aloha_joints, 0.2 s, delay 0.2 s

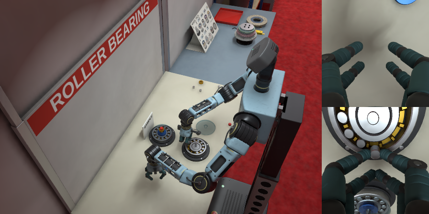R joints 32 2 -62 79 29 -93 -30, 401 34 67, 0 0 -100, 1 100 0, 10, tips 19 -13 130, 19 13 130, -19 6 128, -19 -5 128. L joints 24 43 -32 86 48 -87 49, 470 331 83, 0 0 -100, -87 -49 0, 37, tips 18 27 131, 19 -27 131, -19 -26 131, -19 26 131. Torso joints 882. Base. Camera 49 1047 1499, 31 -62 -72, -92 -40 -5
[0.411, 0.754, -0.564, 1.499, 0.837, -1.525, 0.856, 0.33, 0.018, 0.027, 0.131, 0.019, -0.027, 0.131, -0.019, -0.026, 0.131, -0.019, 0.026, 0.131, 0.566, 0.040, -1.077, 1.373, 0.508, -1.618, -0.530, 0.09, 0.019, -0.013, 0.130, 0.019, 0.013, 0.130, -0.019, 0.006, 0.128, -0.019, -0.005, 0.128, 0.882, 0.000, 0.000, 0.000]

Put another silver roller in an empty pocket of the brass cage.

[0.411, 0.755, -0.564, 1.499, 0.837, -1.525, 0.856, 0.33, 0.018, 0.027, 0.131, 0.019, -0.027, 0.131, -0.019, -0.026, 0.131, -0.019, 0.026, 0.131, 0.556, 0.045, -1.082, 1.365, 0.503, -1.601, -0.532, 0.00, 0.019, 0.001, 0.124, 0.019, -0.008, 0.120, -0.019, -0.007, 0.120, -0.019, 0.007, 0.120, 0.882, 0.000, 0.000, 0.000]
